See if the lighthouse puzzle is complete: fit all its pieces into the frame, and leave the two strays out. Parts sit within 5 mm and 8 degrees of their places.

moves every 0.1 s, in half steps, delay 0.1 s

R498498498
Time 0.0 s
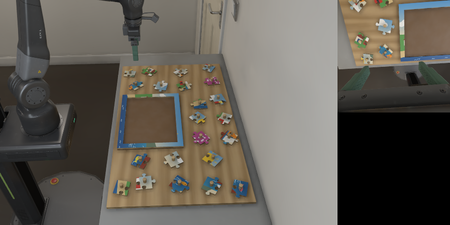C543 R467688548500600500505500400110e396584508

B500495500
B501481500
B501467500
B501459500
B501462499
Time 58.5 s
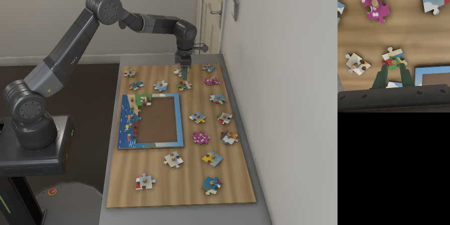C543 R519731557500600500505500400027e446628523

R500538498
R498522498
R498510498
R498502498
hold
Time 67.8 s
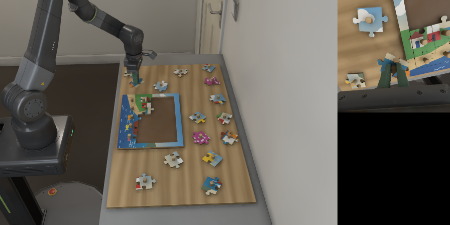C543 R465727543500600501493501400013e414597512

R524494397498460500500
R524496395498460498500
R522498395500460498500
R523500399500460500500
R522504406498464500500
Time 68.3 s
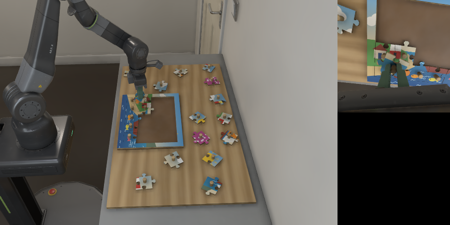C543 R472727515500600501531501405013e418594499

R518504420498470498500
R513506439500476498500
R508512460500484500500
R504518477498490500500
R500530490
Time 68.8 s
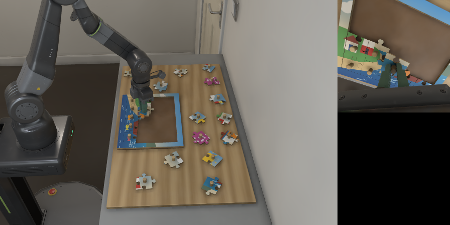C543 R475731500500600500550500413013e423595493

R497540496
R500528500
hold
hold
R496498499
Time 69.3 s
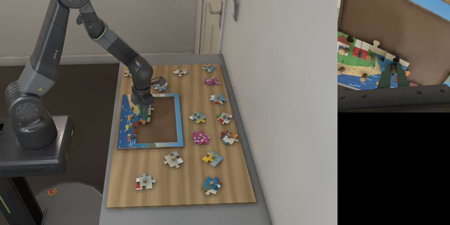C543 R475736500500600500550500413013e428598495

hold
R498500498
R498502498
R498506498
R498508500
R498508500
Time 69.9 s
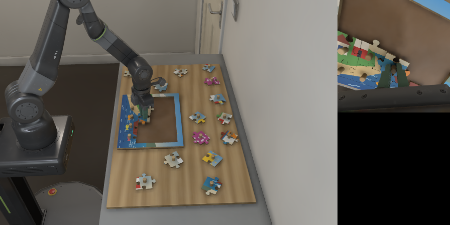C543 R475737500500600500550500413013e428598496

R498508498
hold
hold
hold
R500498500500498500515
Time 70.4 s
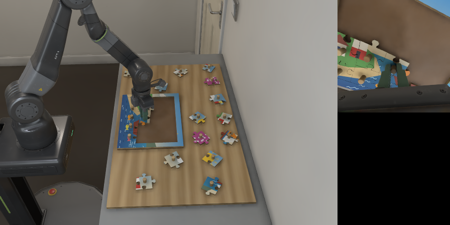C543 R475738500500600500550500413013e429599496

hold
hold
R498500498
hold
R498498498
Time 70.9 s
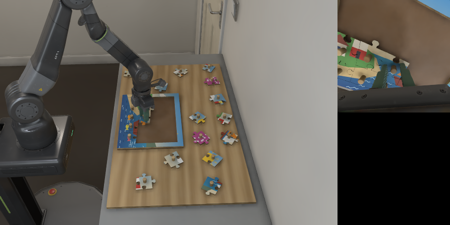C543 R475738500500600500550500414028e429599496

hold
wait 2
R498472498
R502446498
R523446490502504500500
R550460484500510500500
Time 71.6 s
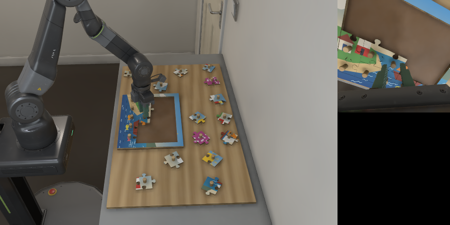C543 R479729499500600500548500412028e424595492

R579472475500514500500
R598480468500516500500
R610488465500518500500
R614492464500520500500
R616494464500520498500
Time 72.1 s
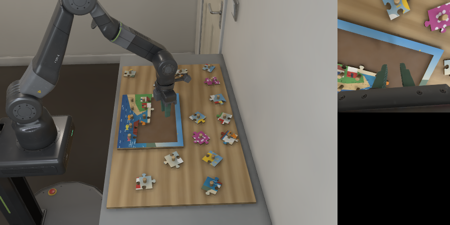C543 R504725490499600500535501406028e437602488

R616496464500518498500
R616498464500518498500
R616500464500520498500
R616502464500520500500
R614502464500518500500
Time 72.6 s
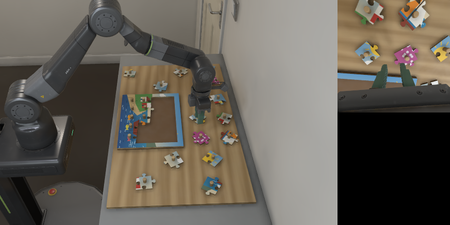C543 R537725480499600500517500401028e457620483

R606504467500518498500
R595504471499516496500
R569506477500512498500
R546510485500508498500
R523506494
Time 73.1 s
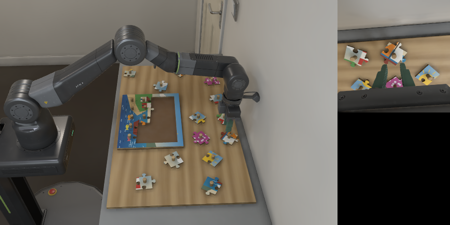C543 R560727472499600500504500400028e471641479

hold
hold
hold
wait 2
R498498502
hold
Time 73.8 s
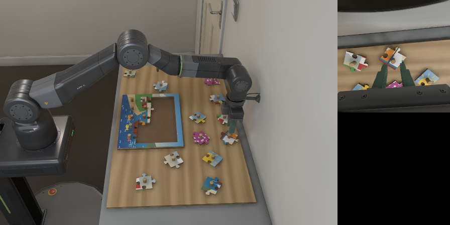C543 R561727472500600500503500400028e471642479

hold
hold
R498526500
R496550501
R496552501
R498538500
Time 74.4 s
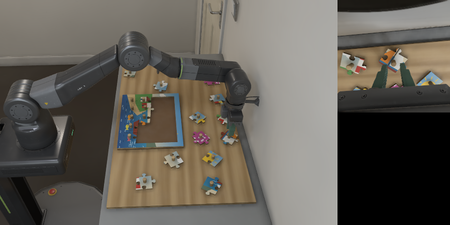C543 R560734472500600500503500400028e473646480

R498524500
R498510500
R498502500
R498500500500500500473
hold
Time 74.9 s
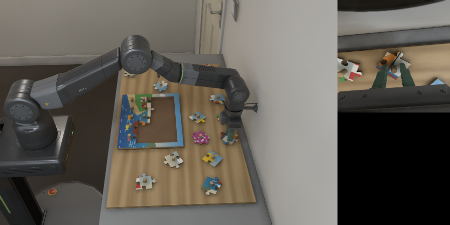C543 R560739472500600500503500400028e474648480

hold
hold
hold
hold
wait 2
R498466500
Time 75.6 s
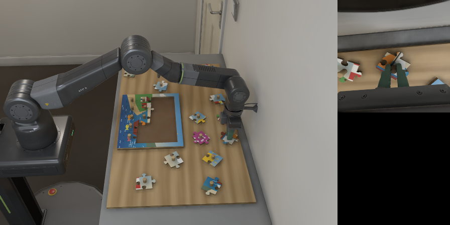C543 R560739473500600500503500400012e474648480

R494438499
R470442503500494500500
R442466507500488500500
R413478512500482500500
R391484513500476500500
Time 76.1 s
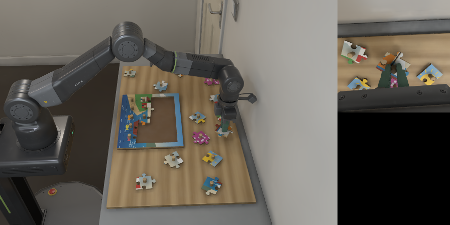C543 R549728474500600500512500401012e465630480

R379490515500474502500
R373494516500472502500
R371496516500472502500
R371496514500472502500
R371498514500472502500
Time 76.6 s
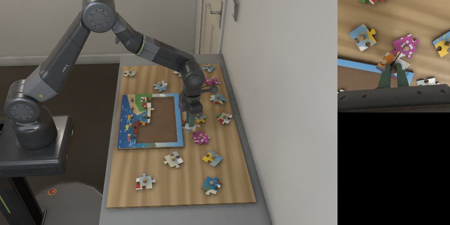C543 R515726479500600500538500407012e444607482

R371500516500472500500
R377502515500474500500
R385504514500476502500
R403506511500478502500
R424506508500482500500
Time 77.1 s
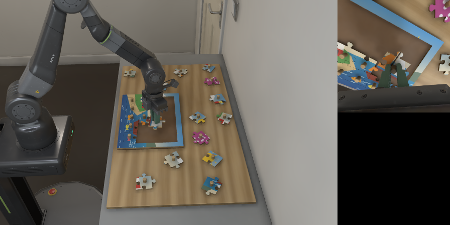C543 R483728484500600500559500419012e427595484

R450510506500490500500
R470518503500494502500
R486532500
R496540501
R498528500
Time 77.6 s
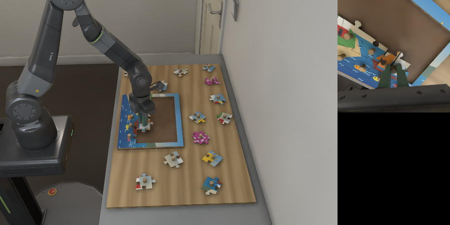C543 R475735485500600500564501423012e428596487

hold
hold
hold
hold
R500500498
hold
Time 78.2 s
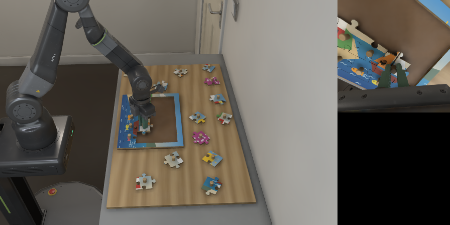C543 R475736485500600500564501423012e429597487

R500504498
R498508500
R498510500
R498508498
R500504498
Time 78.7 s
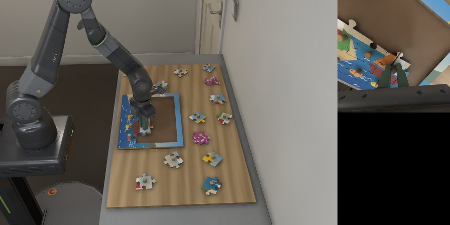C543 R476738485500600500564501423012e431598487

hold
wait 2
R498500500500498498515
hold
R498500500500500500500
hold
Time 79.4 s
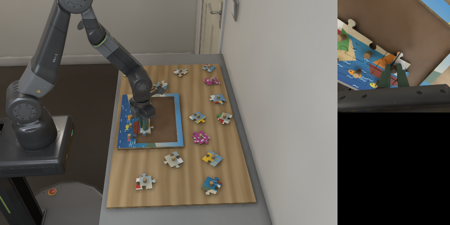C543 R476738485500600500564500423027e431598488

R498498498
hold
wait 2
R498472500
R501446496500502500500
R515446479500512500500
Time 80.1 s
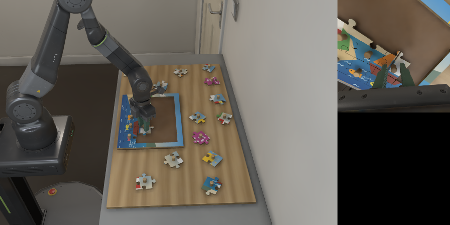C543 R476734485500600500564500423027e427595486

R536460458500522500500
R559472438500532500500
R573480422500542500500
R579488413500548500500
R583490408500550500500
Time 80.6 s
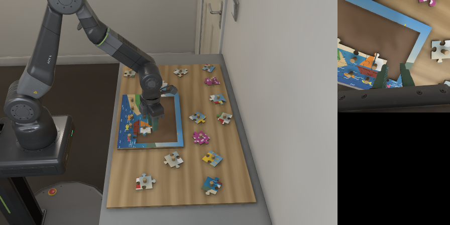C543 R490725469500600500539500408027e432597476

R584494406500550500500
R584496406498552500500
R585498408498552498500
R583500408500550498500
R583502408500550498500
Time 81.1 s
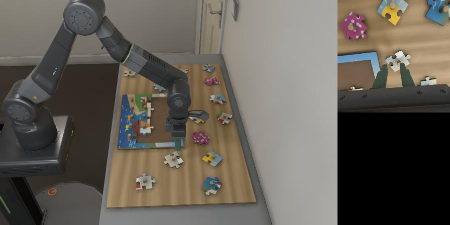C543 R513724443500600500490500400027e447608462

R583502410498550500500
R578504417498546500500
R567506427500540498500
R550508446500530498500
R533510464500520498500
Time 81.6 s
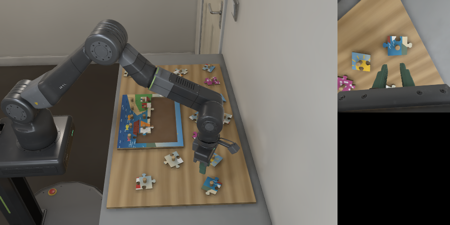C543 R534726419499600501449500414027e460625451

R516508483500510498500
hold
hold
hold
hold
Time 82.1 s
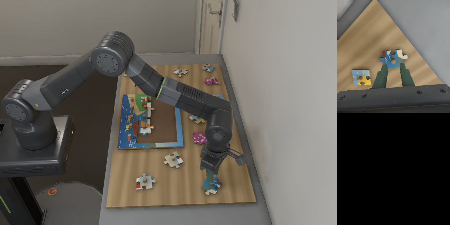C543 R537728416500600501444501417027e461627449

hold
hold
R499496504
hold
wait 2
R498526500
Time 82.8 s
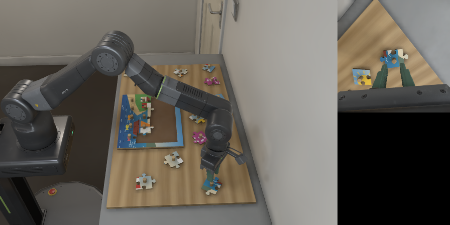C543 R537727416500600500444501417027e461627450

R498550500
R498552500
R496538501
R496522501
R498510502
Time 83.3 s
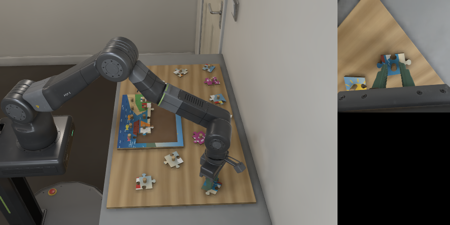C543 R537738416500600501444501417027e464632449

R498504502
hold
hold
R498496500500500500473
hold
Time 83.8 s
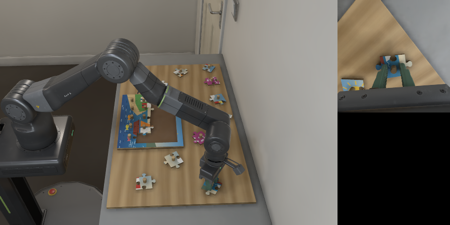C543 R537739416500600501444501417027e465633449

hold
hold
hold
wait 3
R498466502
R495438505498498500500
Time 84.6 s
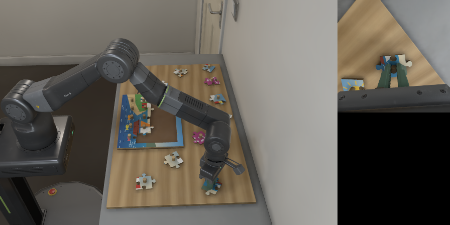C543 R537739416500600501444500417013e464631449

R476444518498482500500
R457466537500460500500
R436478557500440500500
R420486569500424500500
R411490577500416500500
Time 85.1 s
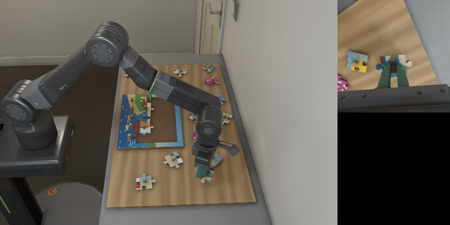C543 R524728428501600500485500401013e453616456

R408492581500412502500
R404494582500410502500
R404496582500410500500
R405498580500410500500
R405500580500410502500
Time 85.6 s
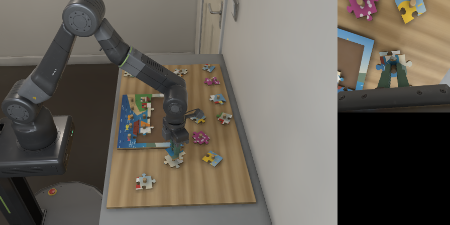C543 R501727448501600500558499419013e437600468

R409500577500412502500
R416502572500418500500
R428504560502432500500
R443506547502448502500
R462510530500466502500
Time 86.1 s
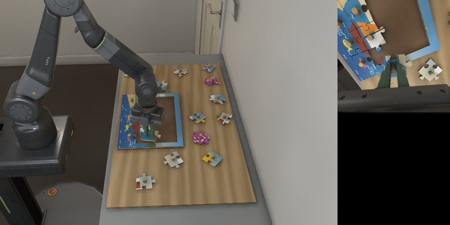C543 R480728468500600500598500480013e426593477

R478516518500480500500
R489532508500490500500
R496542503
R500528500
hold
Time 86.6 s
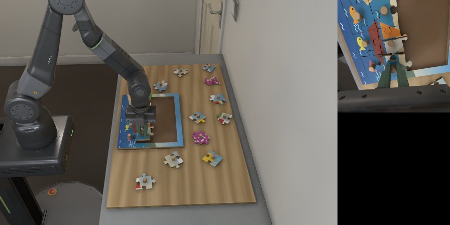C543 R475735472499600500600501494013e431596480

hold
hold
hold
R500500498
R499500496
hold
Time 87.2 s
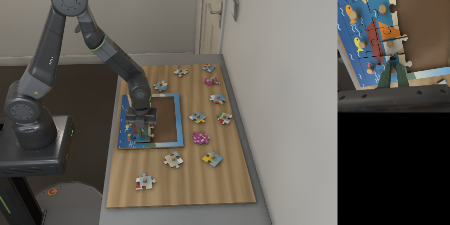C543 R476736471500600500600500494013e431596479

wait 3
R498500500
R498504500
R498508500
R498508500
R498508500
